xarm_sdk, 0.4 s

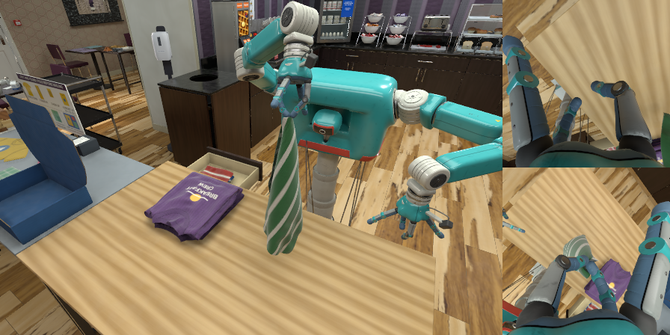R 534 17 1339, 40 14 -91, 1 -99 -15, 0, tips 0 -4 121, 96 0 108, 0 9 122, -95 0 110. L 407 348 984, -1 0 -100, 97 23 -1, 24, tips 0 19 123, 95 0 110, 0 -19 123, -96 0 108. Base. Camera 1112 255 1590, -71 -44 -55, -51 86 -2
right.set_servo_cartesian([533.8, 16.9, 1339.2, -170.7, -23.4, -2.9])
right.set_gripper_position(0)
right.move_thumb(0.0, -4.3, 121.4)
right.move_index(96.3, 0.0, 108.4)
right.move_middle(0.0, 8.6, 122.2)
right.move_ring(-95.1, 0.0, 109.6)
left.set_servo_cartesian([406.5, 347.8, 983.7, -179.6, 0.0, 103.2])
left.set_gripper_position(164)
left.move_thumb(0.0, 18.6, 123.1)
left.move_index(94.9, 0.0, 109.8)
left.move_middle(0.0, -19.1, 122.7)
left.move_ring(-96.2, 0.0, 108.2)
base.move(0.0, 0.0, 0.0)

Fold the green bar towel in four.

right.set_servo_cartesian([529.6, 31.9, 1337.0, -176.6, -25.7, 13.5])
right.move_thumb(0.0, 0.6, 119.1)
right.move_index(96.2, 0.0, 109.2)
right.move_middle(0.0, -1.1, 117.2)
right.move_ring(-96.7, 0.0, 108.5)
left.set_servo_cartesian([406.6, 347.6, 983.8, -179.6, 0.0, 103.2])
left.set_gripper_position(166)
left.move_thumb(0.0, 19.0, 123.0)
left.move_index(97.0, 0.0, 107.7)
left.move_middle(0.0, -19.0, 122.7)
left.move_ring(-96.2, 0.0, 108.1)
base.move(-0.1, 0.0, 0.0)
